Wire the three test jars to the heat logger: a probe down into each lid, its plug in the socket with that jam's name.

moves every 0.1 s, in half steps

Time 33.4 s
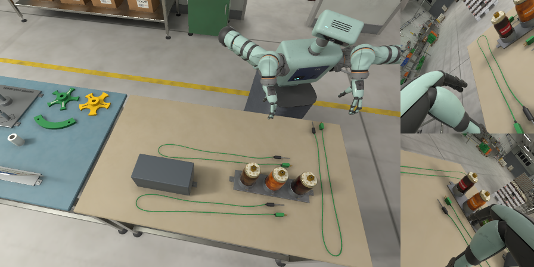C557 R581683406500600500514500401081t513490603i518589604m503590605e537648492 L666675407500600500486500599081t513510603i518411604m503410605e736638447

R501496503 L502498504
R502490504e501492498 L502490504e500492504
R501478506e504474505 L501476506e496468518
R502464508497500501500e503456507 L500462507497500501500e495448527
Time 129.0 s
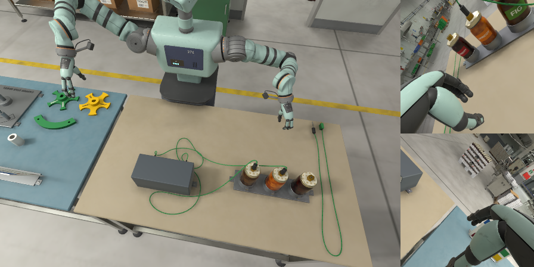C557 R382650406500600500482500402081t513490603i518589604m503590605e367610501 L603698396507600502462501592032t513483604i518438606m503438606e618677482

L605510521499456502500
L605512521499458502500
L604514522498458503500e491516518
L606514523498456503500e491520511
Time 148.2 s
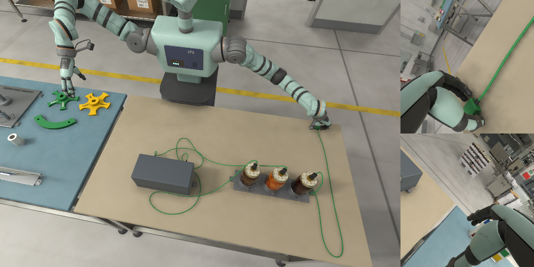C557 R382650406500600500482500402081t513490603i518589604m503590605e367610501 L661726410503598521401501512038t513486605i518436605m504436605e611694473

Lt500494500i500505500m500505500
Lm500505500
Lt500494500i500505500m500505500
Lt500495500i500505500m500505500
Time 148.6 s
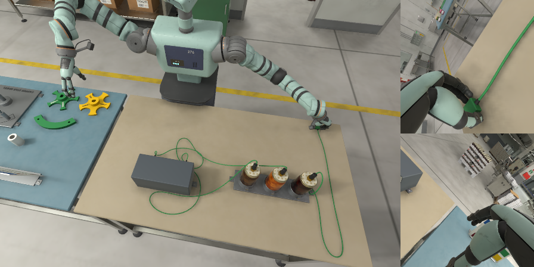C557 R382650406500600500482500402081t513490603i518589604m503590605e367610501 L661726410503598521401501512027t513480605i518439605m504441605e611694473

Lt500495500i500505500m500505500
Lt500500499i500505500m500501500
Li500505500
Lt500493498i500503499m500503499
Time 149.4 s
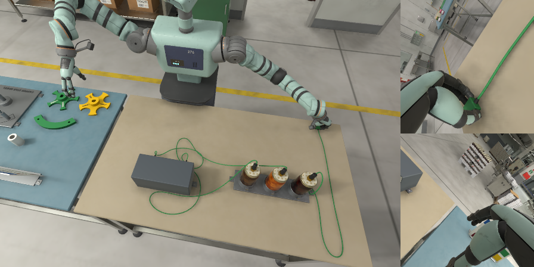C557 R382650406500600500482500402081t513490603i518589604m503590605e367610501 L661726410503598521401501512019t513476604i518444605m503444606e611694473

L499482502t503474490m501511496
L499462502
L499442502
L499430502
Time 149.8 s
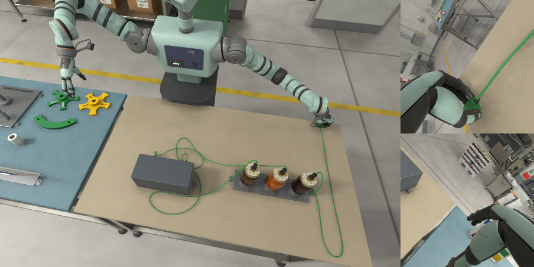C557 R382650406500600500482500402081t513490603i518589604m503590605e367610501 L661719410503598521401500512019t513476604i519444605m504444606e611693473

L499428502e512478489
L499434502
L501448503
L501466503
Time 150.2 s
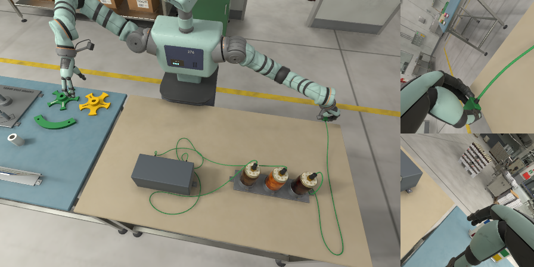C557 R382650406500600500482500402081t513490603i518589604m503590605e367610501 L661706410503598520401500512019t513476604i519444605m504444606e613689470

L501482503
L499492502
hold
hold
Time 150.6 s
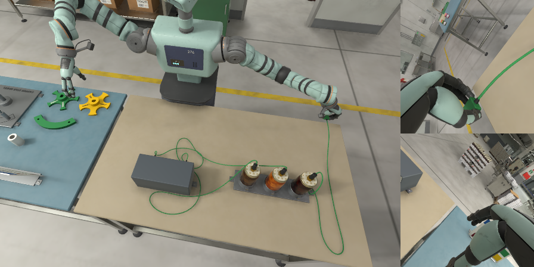C557 R382650406500600500482500402081t513490603i518589604m503590605e367610501 L661703410503598521401500512019t513476604i519444605m504444606e614689469

B499499499
B493495491
B482487476
B470478461
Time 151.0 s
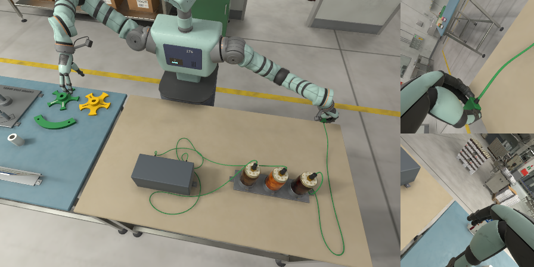C557 R376650415500600501477501403081t513490603i518589604m503590605e365610509 L654705406503598521401500517019t513476604i519444605m504444606e611689469

B461472450
B456469444
B456470445
B461473451
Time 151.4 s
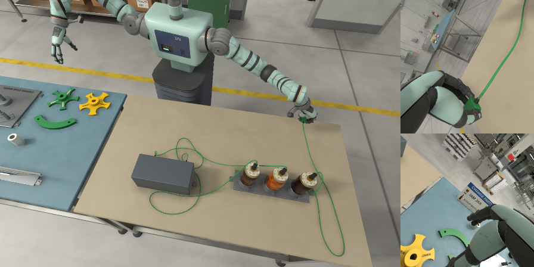C557 R354650460500600499462499408081t513490603i518589604m503590605e361610550 L627702404508598519406501533019t513476604i519444605m504444606e596689471

L508508491 B472480463
B484489478
hold
hold
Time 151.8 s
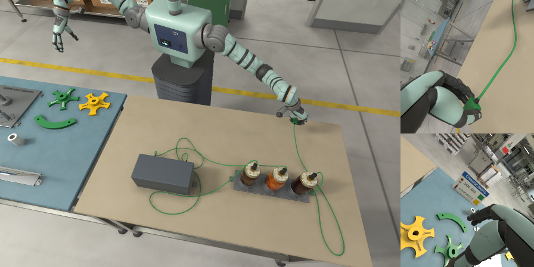C557 R350650474500600500456500410081t513490603i518589604m503590605e361610568 L620703402508598519408501538019t513476604i519444605m504444606e590688471

Lt504474489
hold
hold
hold
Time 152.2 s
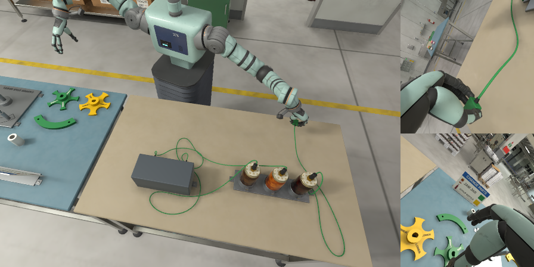C557 R350650473500600500456500410081t513490603i518589604m503590605e361610568 L620703402508598519408500538019t514476604i519444605m504444605e590689471

hold
hold
hold
hold
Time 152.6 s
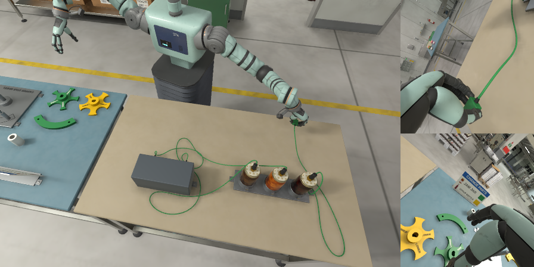C557 R350650472500600500456500410081t513490603i518589604m503590605e361610568 L620704402508598519408500538019t514476604i519444605m504444605e590689471

hold
L476492501500512500500
L448488496500526500500
L424486493500538500500
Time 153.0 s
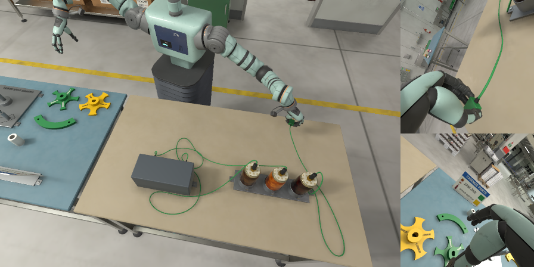C557 R350650473500600500456500410081t513490603i518589604m503590605e361610568 L612702401511598518414501550019t514476604i519444605m504444605e590690472

L409486491500548500500
L400486490499554502500
L399486489501554503500
L396488489501554503500
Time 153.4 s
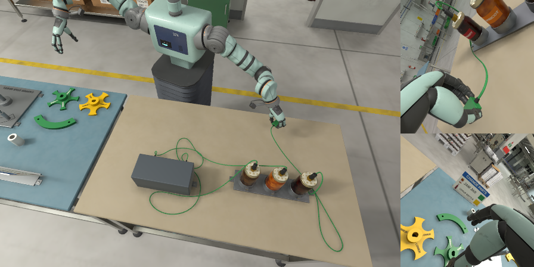C557 R350650473500600500456500410081t513490603i518589604m503590605e361610568 L590700398518598512440501580019t515476604i519444605m504444605e589692474

L396490489501554503500
L399494489501554503500
L399496489499554502500
L396496489499554502500e483512475
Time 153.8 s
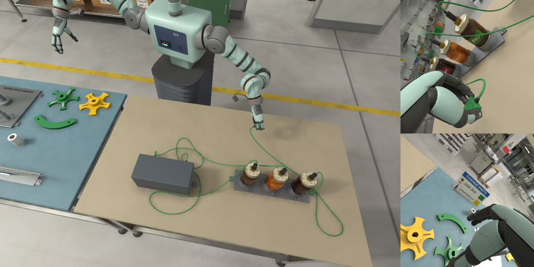C557 R350650473500600500456500410081t513490603i518589604m503590605e361610568 L568699395521598504477501597019t515476604i519444605m504444605e587693471

L396496489501554503500e479514470
L397498488501554503500e478512467
L399498489499556502500e475512465
L399500489499556502500e471514463
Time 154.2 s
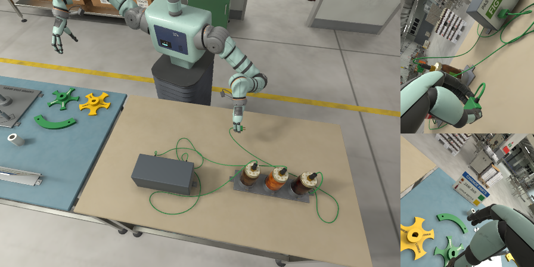C557 R350650473500600500456500410081t513490603i518589604m503590605e361610568 L545700392521598495519501598019t515476604i519444605m504444605e583696464

L399502489501554503500e466514460
L399504489501554503500t502474490i498517494m500511495e461516457
L399506489499554502500e456518456
L399508489499556502500e452516456
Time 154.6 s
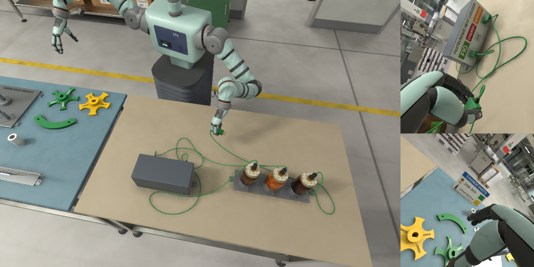C557 R350650473500600500456500410081t513490603i518589604m503590605e361610568 L522701389518598488556500583019t515476604i517444605m504445605e574699454

L399506489499556502500e447516457
L399508489499554502500e440514456
L400512487501554503500e437514458
L400514487501554503500e433512460
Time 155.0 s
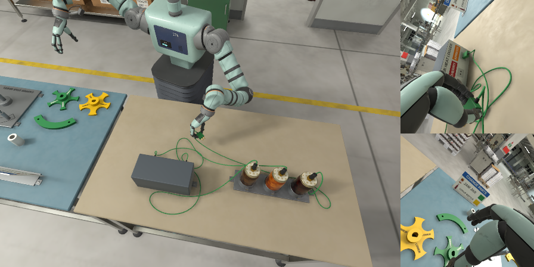C557 R350650473500600500456500410081t513490603i518589604m503590605e361610568 L502704386512598483582500557019t515476604i517444605m504445605e562701445

L401514488499554502500e427510462
L402518486499556502500e426508463
L406522484499556502500t501474489m500510496e423504464
L422528475499554502500e425500470
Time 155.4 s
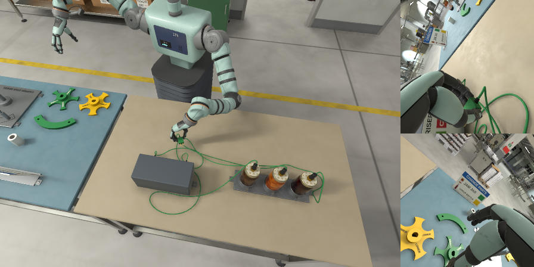C557 R350650473500600500456500410081t513490603i518589604m503590605e361610568 L478709382503598480599500514019t514476604i517444605m504445605e546703437

L442534461499552502500e428492472
L463538449499544502500
L483536444499534502500
L493522455500520500500
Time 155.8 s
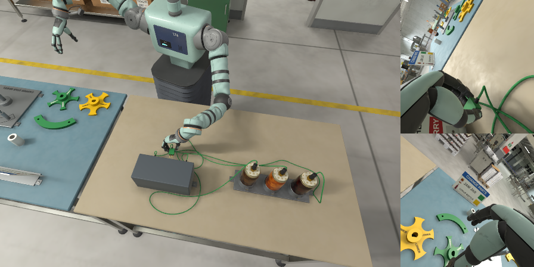C557 R350650473500600500456500410081t513490603i518589604m503590605e361610568 L471718371496598480599501483019t514476604i517444605m504445605e533700430

L497508467
Lt500474490
L502498497
hold
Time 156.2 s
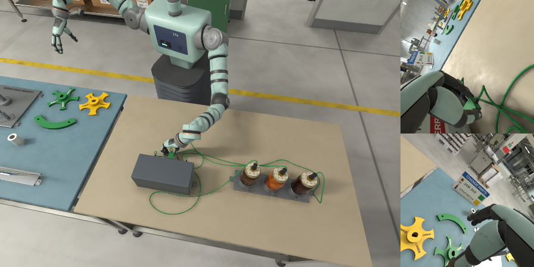C557 R350650473500600500456500410081t513490603i518589604m503590605e361610568 L470718367496598480598500482019t514476604i517444605m504445605e530697428

hold
hold
hold
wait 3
L503498499
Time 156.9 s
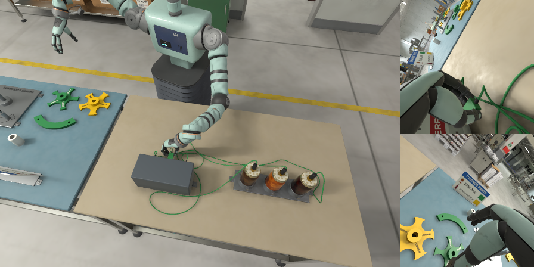C557 R350650473500600500456500410081t513490603i518589604m503590605e361610568 L470718367496598480598500482019t513476604i517444605m504445605e530697428

L501498494497502501500
L501496491497504501500
L501496491499506502500
L501496491
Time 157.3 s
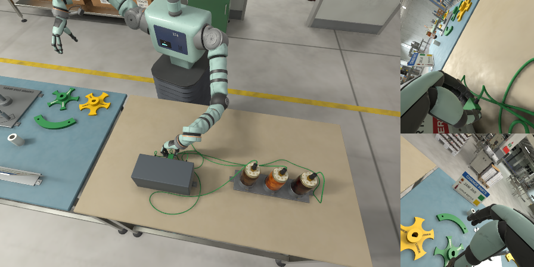C557 R350650473500600500456500410081t513490603i518589604m503590605e361610568 L470718365495598479598501479019t513476604i517444605m504445605e528696427

L501498491498502499500
L501498491498502499500
L501496491
L501496491
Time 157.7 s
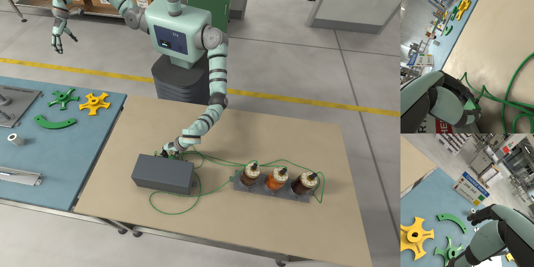C557 R350650473500600500456500410081t513490603i518589604m503590605e361610568 L470718362495598479598500478019t513476604i517444605m504445605e527694426

L501498491
L501498491
L499496490
L500496488
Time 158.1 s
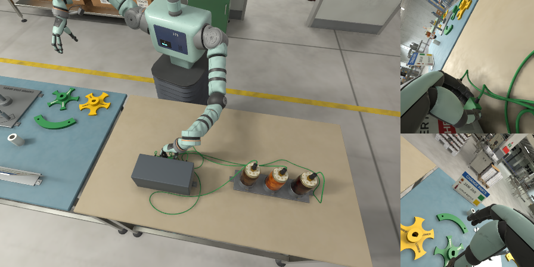C557 R350650473500600500456500410081t513490603i518589604m503590605e361610568 L469718361495598479598500478019t514476605i517444605m504445605e525692425

L501498487
L499500490
L500498493
hold
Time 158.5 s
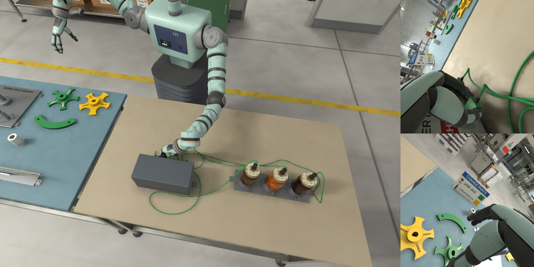C557 R350650473500600500457500410081t513490603i518589604m503590605e361610568 L469718360495598479598500478019t515476605i518444605m504445605e524691424

hold
L504500498t498480493i499513496m500508497
L505500503t499493498i500504499m500503499
L505498503t500501500i500499500m500499500
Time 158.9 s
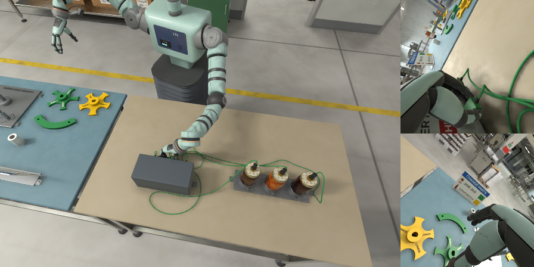C557 R349650473500600500456500410081t513490603i518589604m503590605e361610568 L469719360495598479598500478021t514477605i518443605m504444605e524692424

Lt501501500i500499500m500499500
L505498508t501502500i500499500m500498500
L506498518497498501500t500502500i500498500m500498500
L507498530494496501500t500507500i500494500m500495500
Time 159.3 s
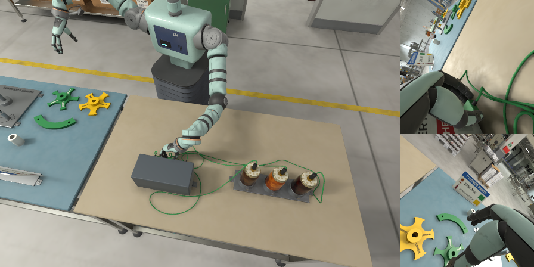C557 R350650472500600500456500410081t513490603i518589604m503590605e361610568 L470719362495597478598500479025t515479605i518441605m504442605e526694426

L512500538492494502500t499509500i500492500m500492500
L518500532t498507500i500495500m500494500
L523500519497498501500
L526500507t499501500
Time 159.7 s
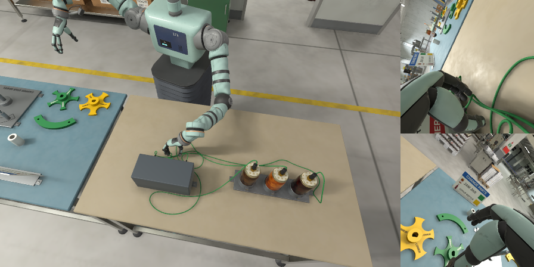C557 R350650473500600500457500410081t513490603i518589604m503590605e361610568 L474719368495596473598500482040t513487605i518435605m504435605e533700431

L523498498t499500500
L514498497i500501500e499502502
L506496499
hold
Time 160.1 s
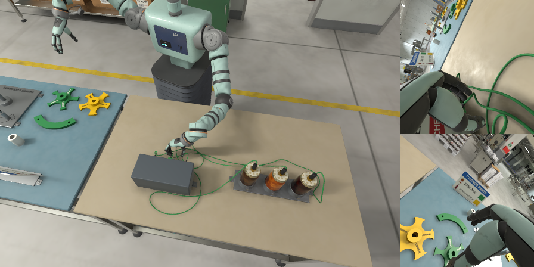C557 R350650473500600500456500410081t513490603i518589604m503590605e361610568 L476719367495596473598500482040t513487605i518434605m504435605e534700431

hold
Li500502500
L504500498
L503500492
L500500488
